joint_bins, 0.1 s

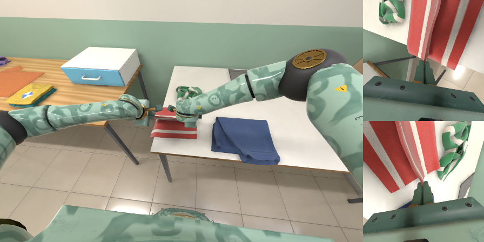R joints 106 -2 -129 88 -140 76 -4, 553 -16 94, 56 -15 -81, 82 2 57, 3. L joints 73 50 -87 113 59 -75 3, 537 197 97, 55 -10 -83, -83 0 -56, 3. Torso joints 314. Base. Head 6 51. Camera 151 7 564, 62 6 -78, 10 -100 0

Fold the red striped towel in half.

128 127 126 134 120 129 136 3 123 131 128 134 117 131 133 0 128 128 128 128 128 128
